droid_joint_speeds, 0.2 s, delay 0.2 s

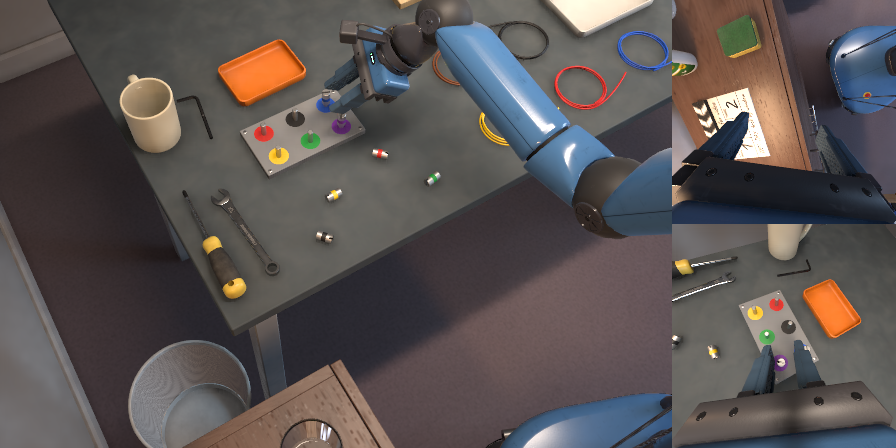R joints 94 23 79 28 -76 110, 145 -803 94, 43 -43 -79, -46 -86 22, 29. L joints -37 16 107 3 -110 93, 451 -77 150, 14 -17 -97, -80 56 -22, 94. Torso joints 760. Camera 624 -273 989, -32 -35 -88, -76 65 2

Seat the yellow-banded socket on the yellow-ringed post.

[-0.42, 0.03, 0.14, -0.76, -0.43, 0.28, 0.69, 0.00, 0.00, 0.00, 0.00, 0.00, 0.00, 0.00, 0.000]
